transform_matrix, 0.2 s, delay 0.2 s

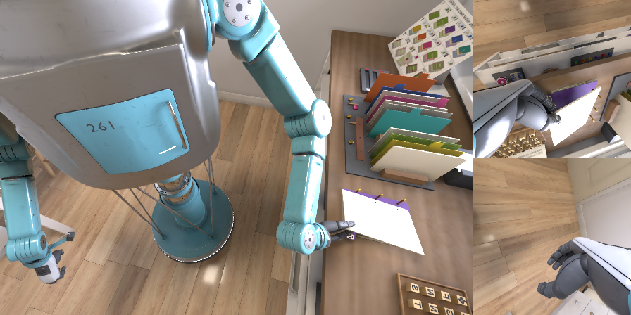R 145 -444 619, -51 -21 -84, 86 -24 -46, 40, tips 15 19 125, 21 74 125, 4 75 126. L 411 457 841, 8 100 -3, -11 4 99, 0, tips 15 -41 124, 20 -53 125, 4 -53 124. Base. Camera 467 98 1464, -51 19 -84, 35 94 0
right matrix: 0.103 0.856 -0.507 0.145 0.950 -0.236 -0.205 -0.444 -0.295 -0.460 -0.837 0.619; gripper: 0.040; thumb: 0.015 0.019 0.125; index: 0.021 0.074 0.125; middle: 0.004 0.075 0.126
left matrix: -0.991 -0.110 0.076 0.411 0.072 0.041 0.997 0.457 -0.113 0.993 -0.033 0.841; gripper: 0.000; thumb: 0.015 -0.041 0.124; index: 0.020 -0.053 0.125; middle: 0.004 -0.053 0.124
base: 0.000 0.000 0.000

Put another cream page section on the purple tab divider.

right matrix: 0.103 0.856 -0.507 0.144 0.950 -0.236 -0.205 -0.444 -0.295 -0.460 -0.837 0.619; gripper: 0.041; index: 0.021 0.074 0.126
left matrix: -0.992 -0.127 0.025 0.405 0.032 -0.055 0.998 0.495 -0.125 0.990 0.058 0.847; thumb: 0.019 -0.068 0.110; index: 0.020 -0.034 0.115; middle: 0.005 -0.045 0.120
